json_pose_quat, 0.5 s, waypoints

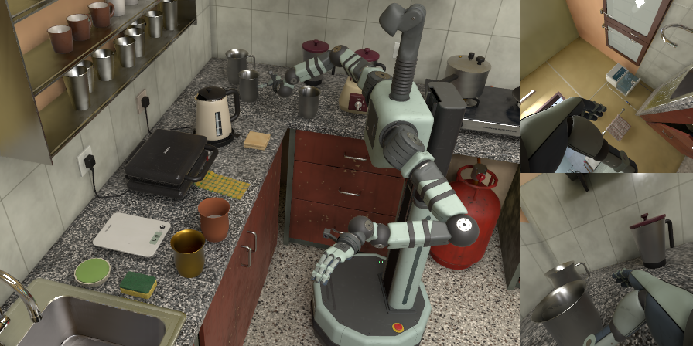R 488 -693 118, 78 -52 -35, -55 -83 0, 81, tips 13 -26 94, 18 105 94, 4 106 95, -11 106 92. L 356 616 208, 44 62 -65, -37 -53 -76, 81, tips 13 10 103, 18 -89 104, 3 -90 105, -11 -90 102. Camera 528 1511 1220, -1 -80 -60, -100 0 1
{"right": {"position": [0.488, -0.693, 0.118], "rotation": [0.165, 0.787, -0.235, 0.546], "gripper": 0.081, "thumb": [0.013, -0.026, 0.094], "index": [0.018, 0.105, 0.094], "middle": [0.004, 0.106, 0.095], "ring": [-0.011, 0.106, 0.092]}, "left": {"position": [0.356, 0.616, 0.208], "rotation": [0.401, -0.865, 0.275, -0.127], "gripper": 0.081, "thumb": [0.013, 0.010, 0.103], "index": [0.018, -0.089, 0.104], "middle": [0.003, -0.090, 0.105], "ring": [-0.011, -0.090, 0.102]}}

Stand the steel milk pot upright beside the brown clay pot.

{"right": {"position": [0.556, -0.739, 0.068], "rotation": [0.168, 0.787, -0.238, 0.544], "ring": [-0.011, 0.107, 0.092]}, "left": {"position": [0.357, 0.616, 0.208]}}
